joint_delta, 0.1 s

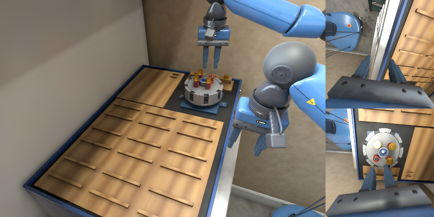R joints -16 40 70 0 -110 80, 631 -55 133, 0 1 -100, 90 44 1, 25. L joints -4 -2 123 0 -113 -71, 426 189 81, 13 -1 -99, 96 25 13, 52. Torso joints 832. Base. Camera 384 557 476, 47 -61 -64, -82 -57 -6

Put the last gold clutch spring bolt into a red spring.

R531463535496499212500 B500500500
